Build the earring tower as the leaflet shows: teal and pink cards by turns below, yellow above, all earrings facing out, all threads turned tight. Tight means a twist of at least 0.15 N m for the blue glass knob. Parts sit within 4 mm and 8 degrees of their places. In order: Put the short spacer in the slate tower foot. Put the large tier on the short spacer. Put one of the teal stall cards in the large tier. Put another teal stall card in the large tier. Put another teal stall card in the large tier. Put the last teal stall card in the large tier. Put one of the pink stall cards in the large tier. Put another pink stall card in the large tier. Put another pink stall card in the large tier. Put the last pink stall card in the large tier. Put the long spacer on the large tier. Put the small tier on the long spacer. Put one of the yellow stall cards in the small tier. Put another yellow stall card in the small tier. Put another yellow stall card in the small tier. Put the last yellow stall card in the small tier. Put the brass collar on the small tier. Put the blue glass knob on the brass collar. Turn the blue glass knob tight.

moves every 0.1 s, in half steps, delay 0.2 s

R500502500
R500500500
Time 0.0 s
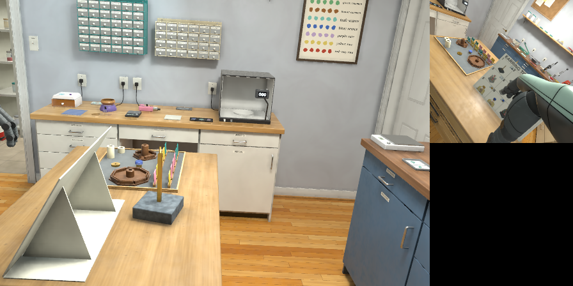C518 R347585492500600500596500528115t519487648i527625649m505626650r484626645e283579538

R500492500e501486498
R499482502e500476500
R499472502e500468500
R499466502e501460498
R500458500e501454498
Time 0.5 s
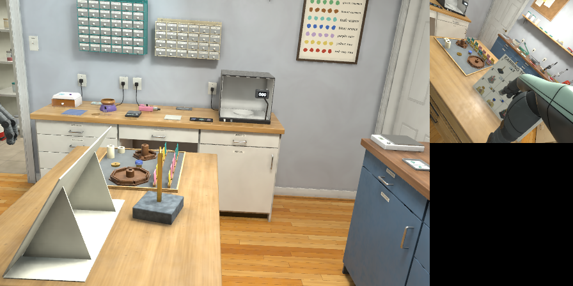C518 R347583492500600500596500528115t519487648i527625649m505626650r484626645e283577538

R500450500e502448497
R500452500e502450497
R500460500e501456498
R500464500e501458498
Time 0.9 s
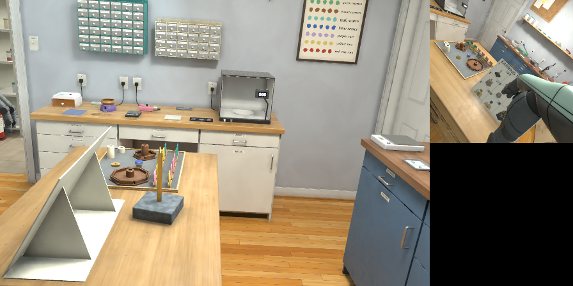C518 R347573492500600500596500528115t519487648i527625649m505626650r484626645e283567537

R500464500e501458498
R500462500e501458498
R499466502e500462500
R499466502e500460500
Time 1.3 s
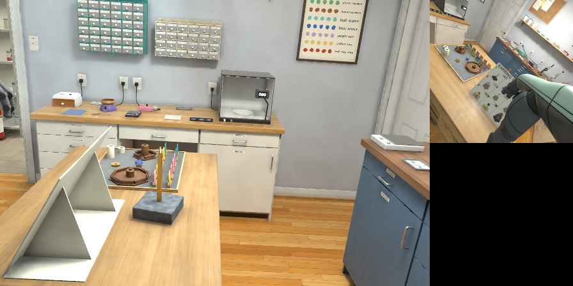C518 R347565492500600500596500528115t519487648i527625649m505626650r484626645e283558537

R500462500e501456498
R500462500e501456498
R500464500e500458500
R500464500e500456500
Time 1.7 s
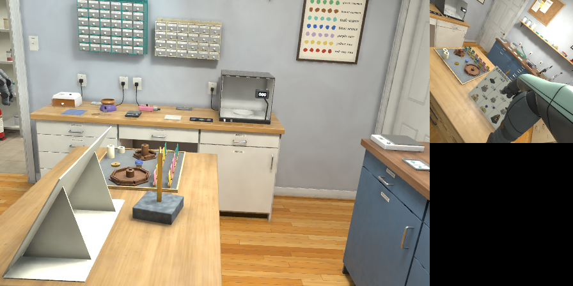C518 R346555492500600500596500528115t519487648i527625649m505626650r484626645e283549537

R500458500e501454498
R499460502e501456498
R499464502e500458500
R500462500e500456500
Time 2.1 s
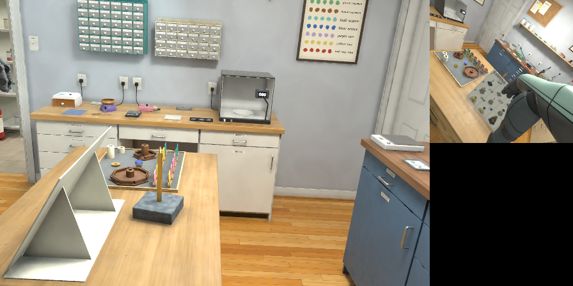C518 R347546492500600500596500528115t519487648i527625649m505626650r484626645e283540537

R500460500e501454498
R500460500e501454498
R500462500e501456498
R500464500e501458498
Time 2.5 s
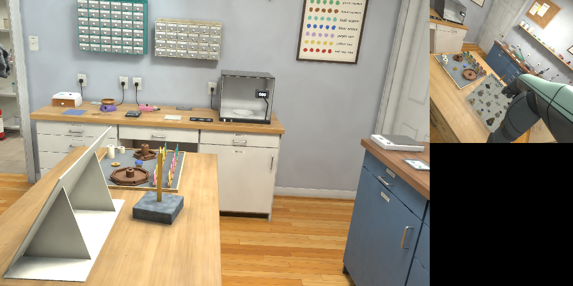C518 R346537492500600500596500528115t519487648i527625649m505626650r484626645e283531537

R499466502e500460500
R499472502e499462502
R500482500e499472502
R500492500
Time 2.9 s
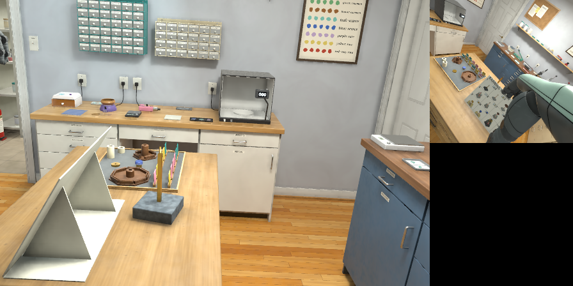C518 R346528492500600500596500528115t519487648i527625649m505626650r484626645e283522537

hold
hold
hold
hold
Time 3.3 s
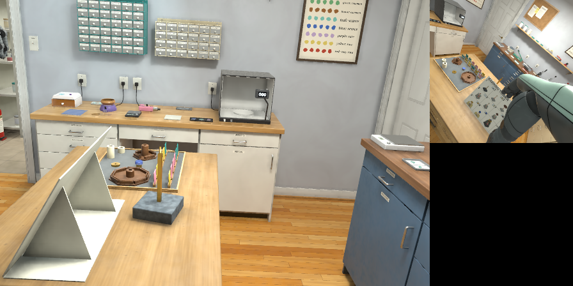C518 R346525492500600500596500528115t519487648i527625649m505626650r484626645e282519538

hold
B501500503
B502500507
B503500512
B504500518
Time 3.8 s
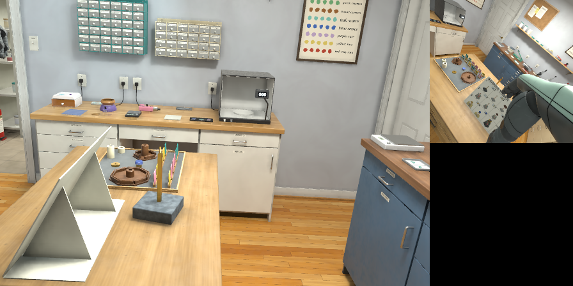C518 R346525492500600500596500528115t519487648i527625649m505626650r484626645e283519538

B505500523
R502500504 B506500527
B507500531
B509500536
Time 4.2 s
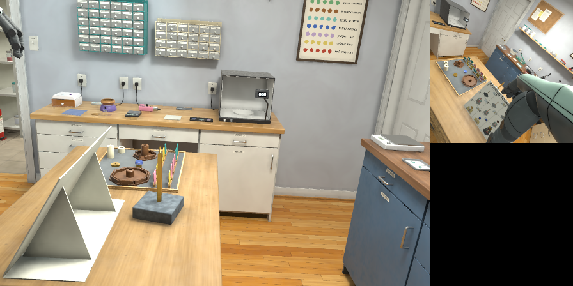C518 R353525498500600500595500532115t519487648i527625649m505626650r484626645e288519542

R502502501 B510500541
B511500545
R502502504 B511501548
B512501552
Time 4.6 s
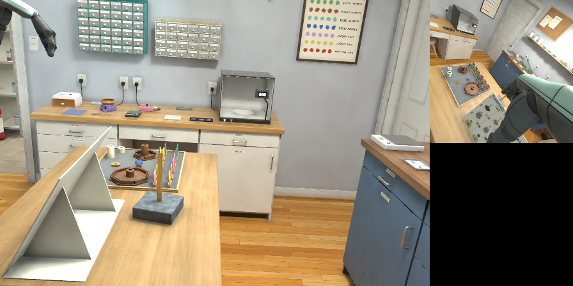C518 R370525517500600500590500543115t519487648i527625649m505626650r484626645e299519552

B513501554
B514501557
B515501560
B515501563
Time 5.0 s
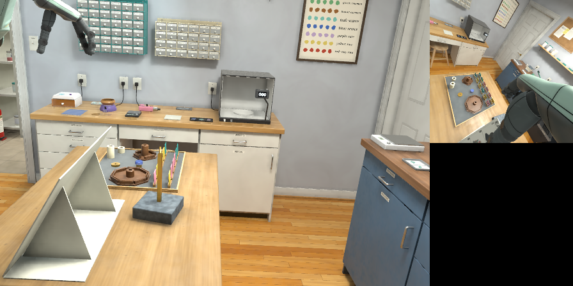C518 R388525545500600500582500557115t519487648i527625649m505626650r484626645e313519568

B515501564
B516501566
B516501567
B516501568
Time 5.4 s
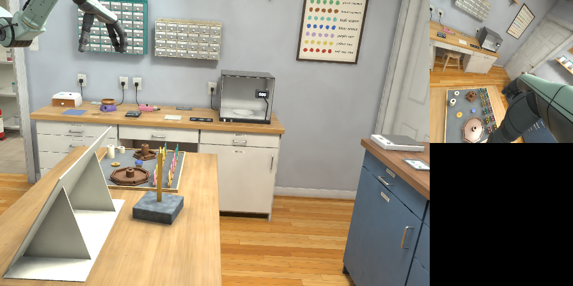C518 R405525583500600500569500572115t519487648i527625649m505626650r484626645e326519591

R499502502 B517501569
B517501569
B516501569
B516501567
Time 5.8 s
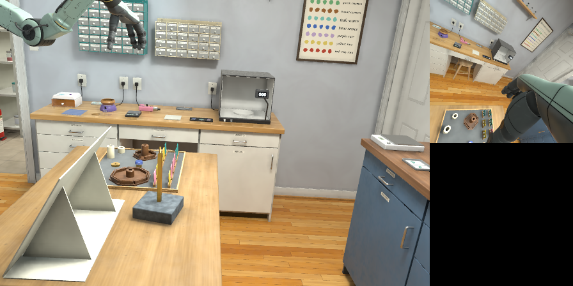C518 R413525626500600500552500585115t519487648i527625649m505626650r484626645e335519618

B516501567
B516501566
B515501564
B515501561
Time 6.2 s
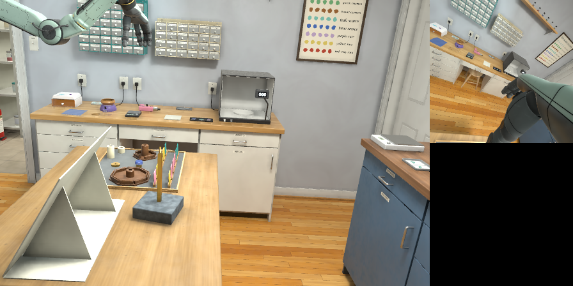C518 R413525671500600500533500594115t519487648i527625649m505626650r484626645e338519646

B514501559
B513501556
B513501554
B512501550
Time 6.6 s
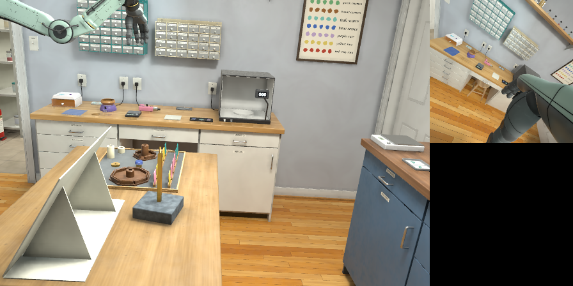C518 R404525711500600500514500599115t519487648i527625649m505626650r484626645e335519671

B511501546
B510501542
R499500497 B510501539
B508501534
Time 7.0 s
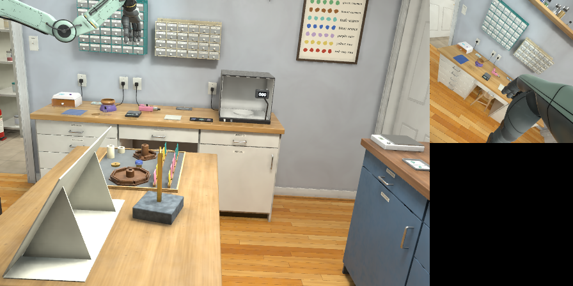C518 R392525738500600500500500600115t519487648i527625649m505626650r484626645e329519692

B507501530
R501502496 B506501525
B505501520
B504501515
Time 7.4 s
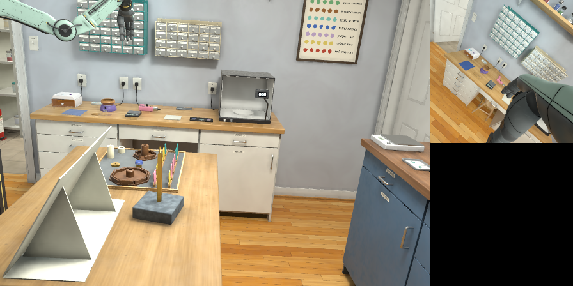C518 R380525759500600500489500599115t519487648i527625649m505626650r484626645e324519705

R501502498 B502501511
B501501506
B501501501
B503501496
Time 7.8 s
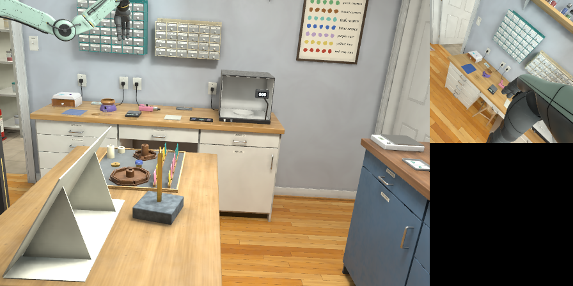C518 R373525769500600500483500598115t519487648i527625649m505626650r484626645e321519711

B506501491
B509500486
B512500480
B515500476
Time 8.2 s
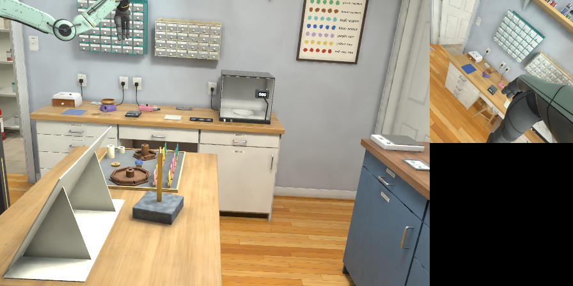C518 R374525770500600500483500599115t519487648i527625649m505626650r484626645e321519712

R501502498 B519500472
B522500467
B524499462
B527499457
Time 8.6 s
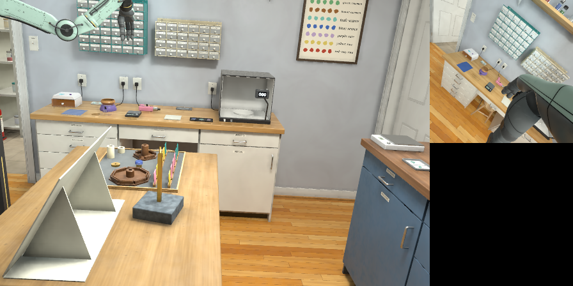C518 R379525768500600500488500599115t519487648i527625649m505626650r484626645e323519713

R501502498 B530499454
B533498450
B535498446
B537498445
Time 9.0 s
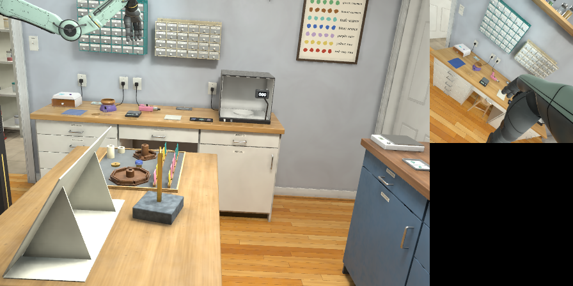C518 R391525763500600500500500600115t519487648i527625649m505626650r484626645e328519715

B539497442
B541497440
B543497439
B545497437
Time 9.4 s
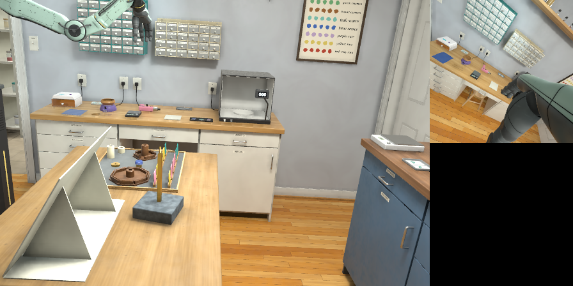C518 R405525753501600500517500599115t519487648i527625649m505626650r484626645e336519716

R497496479 B546496435
B547496433
B547496435
B549496435
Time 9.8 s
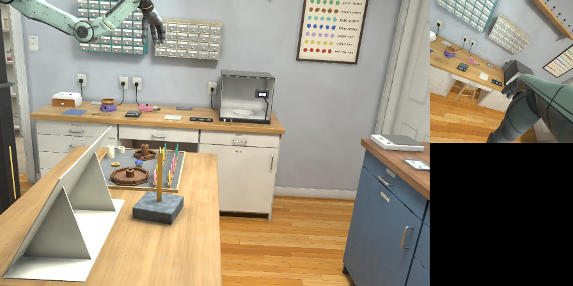C518 R420526741500600499536501593115t519487648i527625649m505626650r484626645e344519714

B550496434
B551496433
B551496433
B550496432
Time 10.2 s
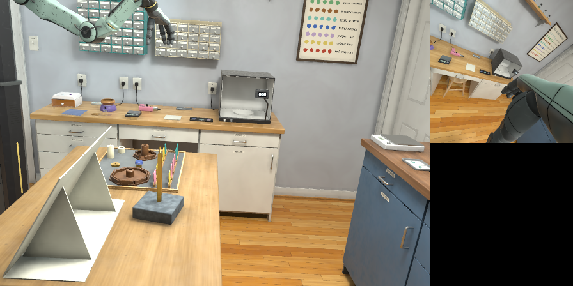C518 R432525721501600500555500584115t519487648i527625649m505626650r484626645e353519712

B550496432
B550496434
B550496435
R500502500 B549496435
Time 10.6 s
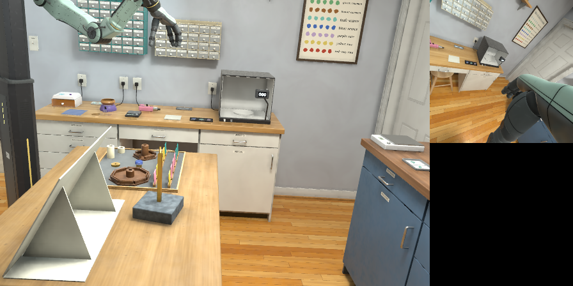C518 R441525699500600500572500570115t519487648i527625649m505626650r484626645e362519708

B548496436
B546496438
B545496440
B544496442
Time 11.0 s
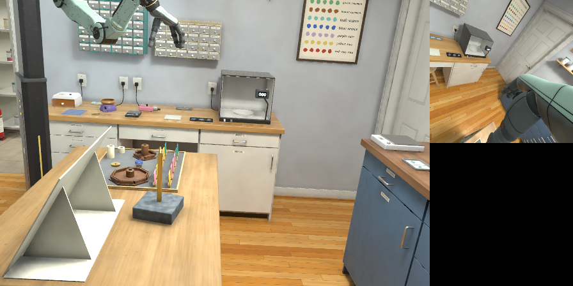C518 R445525678500600499585500553115t519487648i527625649m505626650r484626645e370519703

B541497444
B539497446
R494500498 B538497450
B536497455
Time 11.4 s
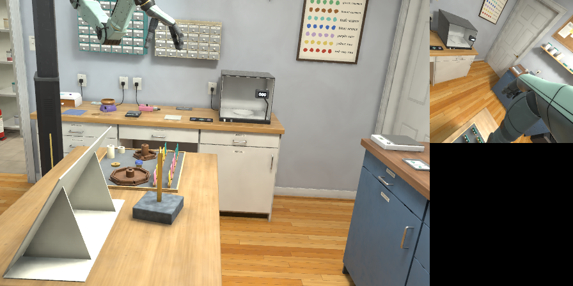C518 R445525657500600500593500536115t519487648i527625649m505626650r484626645e375519697

B534498459
B532498463
R499502502 B530498466
B527499471
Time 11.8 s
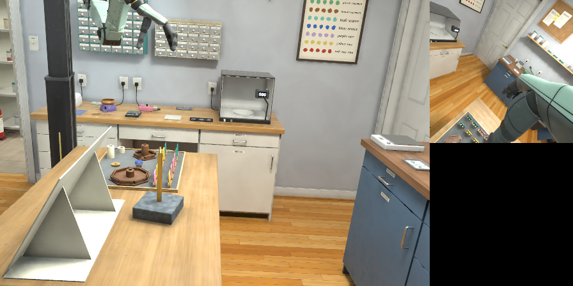C518 R440525640500600500598500520115t519487648i527625649m505626650r484626645e379519690

R506498502 B523499476
B520499478
B518499481
B515499484
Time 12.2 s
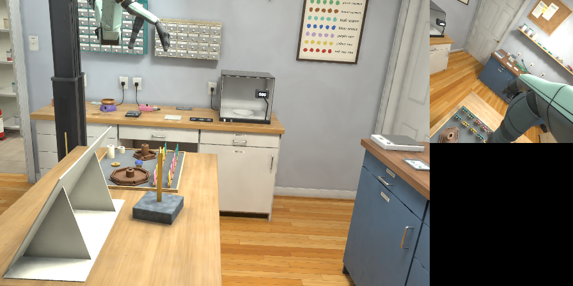C518 R435525628501600500600499509115t519487648i527625649m505626650r484626645e383518686

R490498500 B512500487
B509500490
B505500492
B502500496
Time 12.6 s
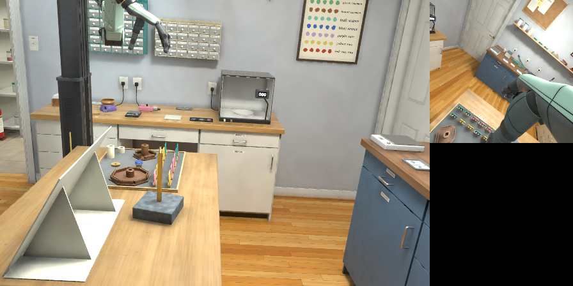C518 R436526623500600500600500503115t519487648i527625649m505626650r484626645e385519684

hold
hold
hold
B501500500
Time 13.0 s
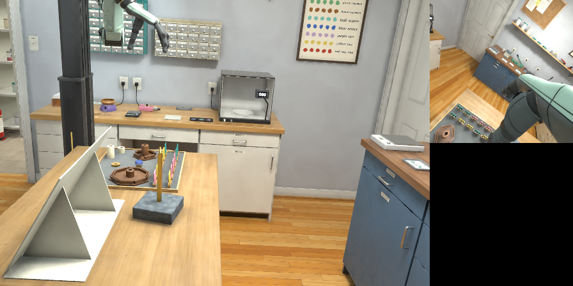C518 R436526623500600500600500502115t519487648i527625649m505626650r484626645e386519684

B503500500
B508500500
B514500501
B519500503
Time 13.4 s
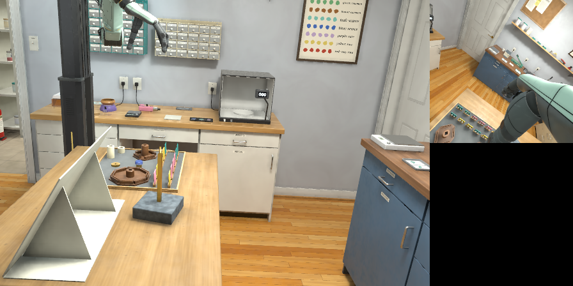C518 R435525622500600500600500502115t519487648i527625649m505626650r484626645e386519683

B523500504
B528500504
B533501504
B537501504
